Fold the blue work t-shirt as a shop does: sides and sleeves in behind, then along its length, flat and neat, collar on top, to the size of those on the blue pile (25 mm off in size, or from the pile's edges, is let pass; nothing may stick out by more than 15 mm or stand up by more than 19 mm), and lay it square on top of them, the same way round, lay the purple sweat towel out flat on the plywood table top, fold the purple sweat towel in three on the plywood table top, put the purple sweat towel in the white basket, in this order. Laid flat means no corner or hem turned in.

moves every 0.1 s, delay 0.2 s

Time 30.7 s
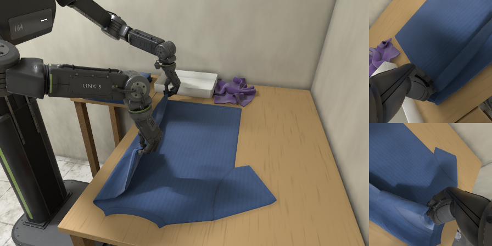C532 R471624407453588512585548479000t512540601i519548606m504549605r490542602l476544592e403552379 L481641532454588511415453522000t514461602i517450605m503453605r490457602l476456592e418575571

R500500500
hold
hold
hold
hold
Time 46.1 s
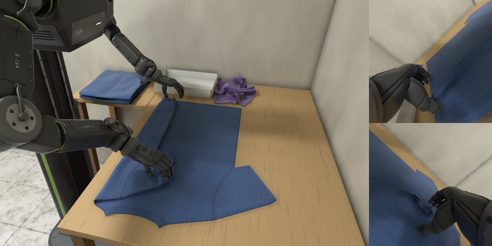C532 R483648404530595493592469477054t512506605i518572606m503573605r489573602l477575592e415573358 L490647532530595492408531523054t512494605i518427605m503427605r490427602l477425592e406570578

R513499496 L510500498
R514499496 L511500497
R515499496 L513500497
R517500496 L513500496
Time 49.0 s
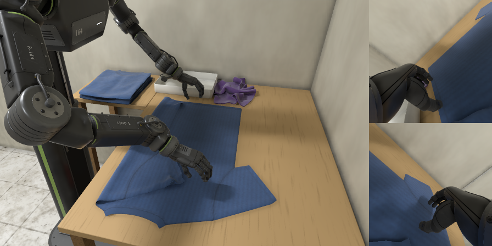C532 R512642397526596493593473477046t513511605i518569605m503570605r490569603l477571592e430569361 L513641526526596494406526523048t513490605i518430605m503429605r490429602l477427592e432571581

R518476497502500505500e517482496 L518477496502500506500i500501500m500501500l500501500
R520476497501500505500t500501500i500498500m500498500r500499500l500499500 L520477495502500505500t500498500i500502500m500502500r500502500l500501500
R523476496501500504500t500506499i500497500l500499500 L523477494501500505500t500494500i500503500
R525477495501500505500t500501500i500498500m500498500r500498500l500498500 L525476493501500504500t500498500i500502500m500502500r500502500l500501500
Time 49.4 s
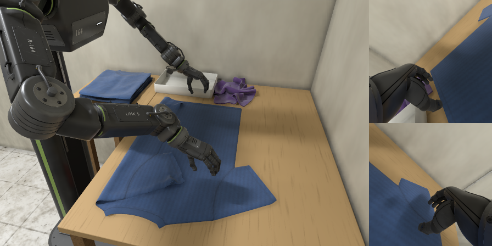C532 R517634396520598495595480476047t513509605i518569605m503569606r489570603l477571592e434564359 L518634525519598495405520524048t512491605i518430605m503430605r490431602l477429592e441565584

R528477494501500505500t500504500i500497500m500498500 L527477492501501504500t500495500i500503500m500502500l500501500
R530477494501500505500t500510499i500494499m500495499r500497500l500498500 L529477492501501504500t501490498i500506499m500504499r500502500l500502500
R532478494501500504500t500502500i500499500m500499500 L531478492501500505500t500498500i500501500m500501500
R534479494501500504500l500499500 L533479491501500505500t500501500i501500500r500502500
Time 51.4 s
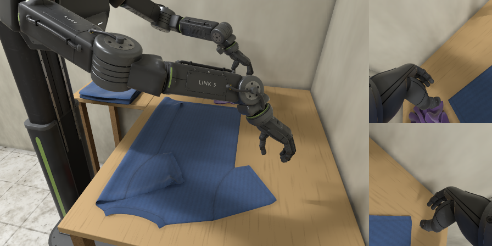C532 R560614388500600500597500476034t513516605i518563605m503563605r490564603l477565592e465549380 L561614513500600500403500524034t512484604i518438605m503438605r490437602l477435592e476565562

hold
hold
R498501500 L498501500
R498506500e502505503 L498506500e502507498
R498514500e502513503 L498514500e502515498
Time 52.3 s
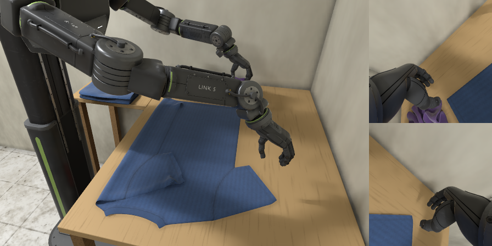C532 R560618388500600500597500476034t513516605i518563605m503563605r490564603l477565592e466552381 L561618514500600500403500524034t512484604i518438605m503438605r490437602l477435592e476569562

R498525500e501526503 L499524500e502526498
R498525500e502527503 L498525500e502527498
R498525500e501527503 L498525500e502527498
R498526500e501527503 L499526500e502527498
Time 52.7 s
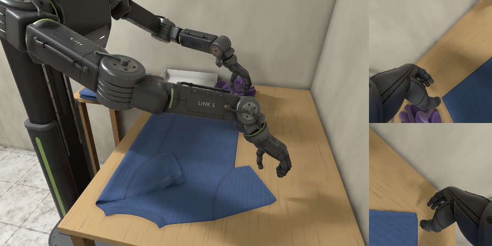C532 R560628388500600500597500476034t513516605i518563605m503563605r490564603l477565592e466562381 L561628513500600500403500524034t512484604i518438605m503438605r490437602l477435592e476578562

R498526500e501527503 L499526499e502527498
R498526500e501528503 L499525499e502527498
R498523500e501526502 L499523499e502527498
R498518500e501523499 L499517500e502524499
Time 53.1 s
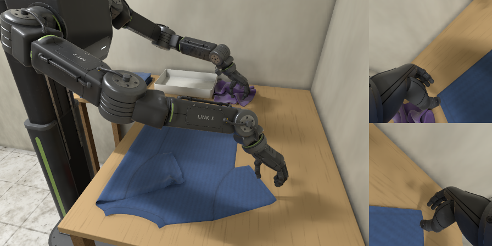C532 R560637388500600500597500476034t513516605i518563605m503563605r490564603l477565592e466570381 L561637513500600500403500524034t512484604i518438605m503438605r490437602l477435592e476587562

L499510500
hold
hold
hold
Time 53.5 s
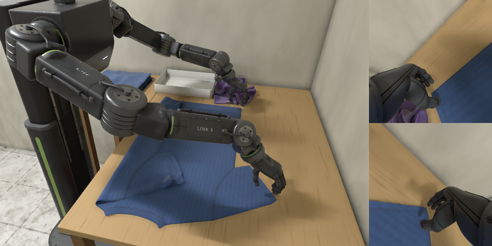C532 R560644388500600500597500476034t513516605i518563605m503563605r490564603l477565592e466578381 L561644513500600500403500524034t512484604i518438605m503438605r490437602l477435592e476594562

R498502500 L498503500
R498505500 L497505500
R497509501 L496508501
R497511502 L495510501
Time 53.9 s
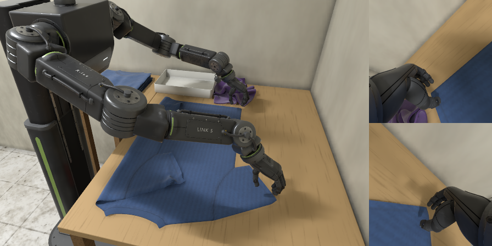C532 R560644388500600500597500476034t513516605i518563605m503563605r490564603l477565592e466578381 L561644513500600500403500524034t512484604i518438605m503438605r490437602l477435592e476595562

R496512502 L495511501
R496512502 L495512501
R496511501 L496511501
R497509501 L496509500
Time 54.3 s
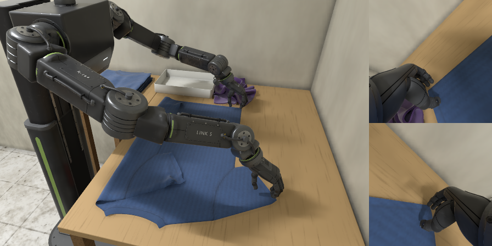C532 R560648389500600500597500476034t513516605i518563605m503563605r490564603l477565592e466580382 L560648514500600500403500524034t512484604i518438605m503438605r490437602l477435592e475596562

L497505500
hold
R498500500
hold
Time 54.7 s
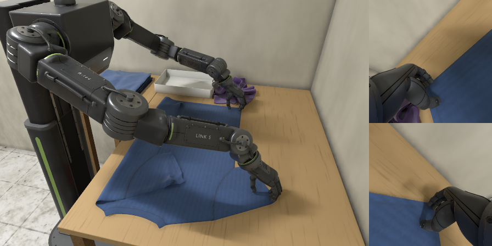C532 R559651389500600500597500476034t513516605i518563605m503563605r490564603l477565592e466582383 L559651514500600500403500524034t512484604i518438605m503438605r490437602l477435592e474597562

hold
hold
hold
R497499500
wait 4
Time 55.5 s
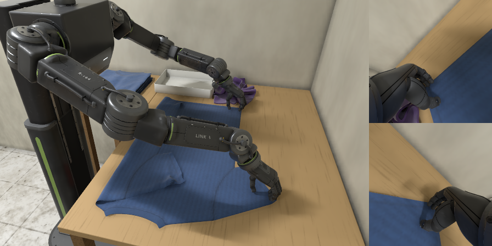C532 R559651389500600500597500476034t513516605i518563605m503563605r490564603l477565592e466582383 L559651514500600500403500524034t512484604i518438605m503438605r490437602l477435592e474597562

R498500500 L499501500
R498501500 L499502500
R498503500 L499503500
R498503500 L499503499
R499503500 L499503499
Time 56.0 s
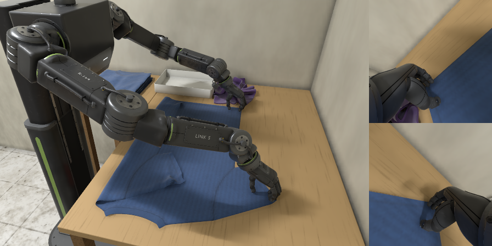C532 R559651389500600500597500476034t513516605i518563605m503563605r490564603l477565592e466582383 L559651514500600500403500524034t512484604i518438605m503438605r490437602l477435592e474597562

R499503500 L499503499
R498503500 L499504500
R498503500
L499503500
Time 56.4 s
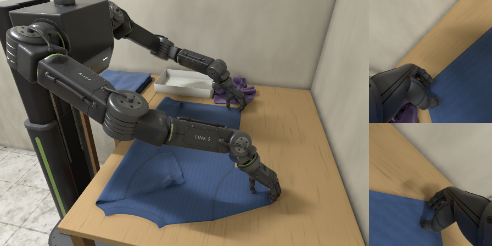C532 R559652389500600500597500476034t513516605i518562605m503563605r490564603l477565592e466583384 L559652514500600500403500524034t512484604i517438605m503438605r490437602l477435592e474598562

Li500499501
Rt499500500
Lt500500501
hold
Lt501500501m500499501
Rm500499500
L499503499t501501500m500500501
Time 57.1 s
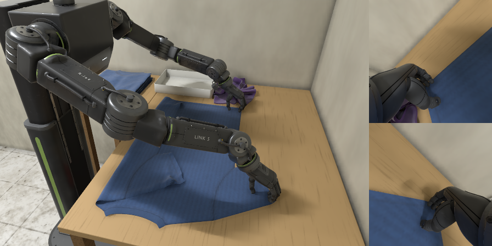C532 R559652389500600500597500476034t513516604i518563605m503563605r490564603l477565592e466583384 L559652514500600500403500524033t512483605i517438606m503437605r490437602l477435592e474598562

Rt500504500i500498500r500495500l500495500 Lt500499500i500501500m500502500r500502500l500502500
R497503500t501514497i500493499m500496499r500493500l500494500 L498503500
Rt502526492i500486497m500493498 L497502500t500498500i500502500r500505500l500504500
R496502500t504537483i499479493m500489496r500496499l500496500 L496502500t501487497i500508498m500503499r500507500l500507500
R496502500t504531484i499481494m500489497r500496500l500496500 L495502500t503474492i500515496m500507498
R495501501t502514494i500489497r500496500l500495500 L495502501t505462483i500521493m500511496r500504500l500505500
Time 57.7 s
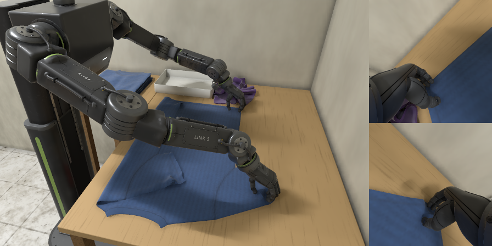C532 R559652389500600500597500476018t513527602i518557604m503559604r490558603l477560592e466583384 L559652514500600500403500524032t512483605i517438606m503439605r490439602l477437592e474598562

R495501500t502508497m500496500r500495500l500495500 Lt505467482i499519493m500511496r500503500l500503500
R495502500t501504499i500489497m500498501r500495500l500495500 L496501501t503479489m500508498r500504500l500504500
R495502501t500502500i499490497r500495500l500495500 L496501500i499516494m500506499r500504500l500504500
R495502501t500498502i499493498m500500501r500496500 L496502501t503484492r500504500l500504500
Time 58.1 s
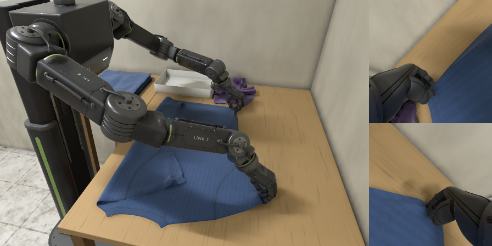C532 R558652389500600500597500476000t514544597i518551604m503549602r490553602l477555592e465583382 L558653514500600500403500524000t514460598i518449603m503448602r490446602l477444592e473598563

R495502501t500500501i500493498m500500501r500497500l500497500 L496502501t503483491i500518494m501506499r500504500l500504500
R495502500t500499502i500496500r500497500l500498500 Lt502486492i499517494r500504500l500504500
R495502500t502506498i500492498m500498500l500498500 L496503501t503484491i500519494m501506499
R495503500t502508496i499491497m500497499l500498500 L496503501t503485492r500502500l501503500
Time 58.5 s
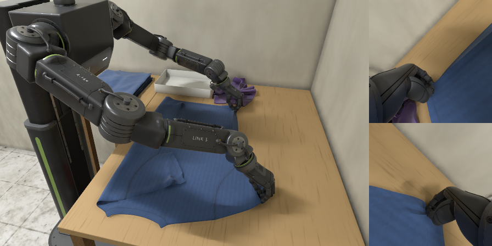C532 R557653390500600500597500476000t513542599i517548603m503548603r490548602l477550592e464583381 L557652515500600500403500524000t514458599i517448604m503451603r490451602l476449592e473598563

R495503501t503517490i499486494m501494498r500498500l500498500 L495503501t504478486i500522491m500508497r500502500
Rt503515491 Lr500502500l500503500
R496503501t505520486i499482491m501493497 L495503500t503475483i496523489m500508497r500502500
R495503501t505522485i499481491m500492497l500499500 L496503501t504474483i498525489r500502500
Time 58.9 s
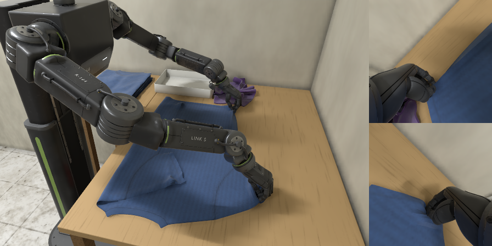C532 R556652390501600500597499476000t513544599i517547604m503546603r490546602l476547592e464583380 L556652515501600500403501524000t516459600i520450605m504454603r490454602l477452592e472598564

Ri499481491r500499500 L496503501t504474482m501508497l500501500
Rt505522485i498481491l500499500 Li498526488r500502500l500501500
Rt506522484m501492496r500498500l500498500 Lt504473481m500509496l500502500
R499500500500500500500t501491506i500499501m500498502r500494500l500494500 L500500500500500500500i497526487r500502500
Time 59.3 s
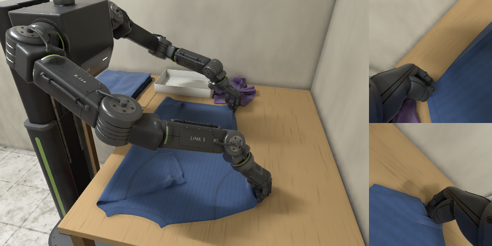C532 R555652390501600500597499476000t512546598i518546604m503545603r490544603l476546592e463583379 L555652515501600500403501524000t515458600i519449606m504454604r490456602l476454592e472597565

Rt500492506i500499501
Rt500493505i500498501 Lt504472480i498527487m501509496l501501500
Rt501498502i500496500m500495500r500498499 Li497527487m502508496r500501500
Rt501500502i500494500m500495500
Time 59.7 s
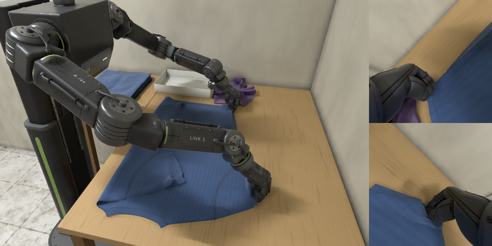C532 R555652390501600500597499476000t512542602i518546605m503544605r489540603l476541592e463583379 L555652515501600500403501524000t515457600i519449606m502456603r490458602l476456592e472597565

Ri499494499m500495500 L499500500i498528487m502508496l500501500
R499502500i499493498
Rt502515494i498487495m501493497 Lr500501500
Rt505531483i497479490m502489494 Lt504473480i497528486
